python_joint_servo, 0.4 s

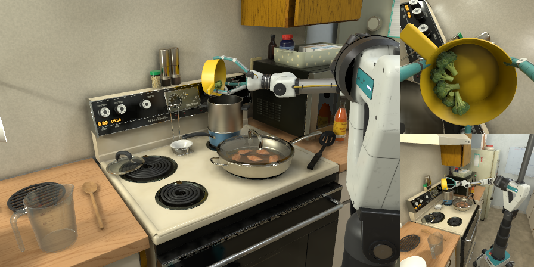R joints 119 126 -126 108 70 7 60, 458 -763 297, 98 -21 2, -19 -84 50, 143, tips 0 -75 200, 67 41 200, -68 41 199. Torso joints 482. Base. Camera 201 616 601, 22 -90 -37, -97 -22 -4
arm.servo_j([2.076, 2.202, -2.195, 1.884, 1.220, 0.123, 1.050])
arm.gripper.move(0.143)
arm.move_thumb(0.000, -0.075, 0.200)
arm.move_index(0.067, 0.041, 0.200)
arm.move_middle(-0.068, 0.041, 0.199)
torso.move(0.482)
base.move(0.000, 0.000, 0.000)

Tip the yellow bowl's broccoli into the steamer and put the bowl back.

arm.servo_j([2.099, 2.186, -2.397, 1.797, 1.179, 0.579, 1.057])
arm.gripper.move(0.128)
arm.move_thumb(0.000, -0.055, 0.202)
arm.move_index(0.034, 0.027, 0.202)
arm.move_middle(-0.033, 0.026, 0.201)
torso.move(0.483)
